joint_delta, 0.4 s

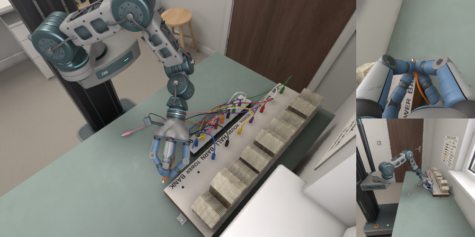R joints 39 -77 62 99 64 16 -108, 630 -135 816, 43 -76 -48, -30 38 -87, 7, tips 0 -10 154, 8 0 154, 0 16 157, -16 0 157. Torso joints 558. Camera 841 -270 1404, -43 41 -80, 74 68 -5

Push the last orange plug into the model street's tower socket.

R537467442552465485506493t500508496i484500490m500477487r522500487
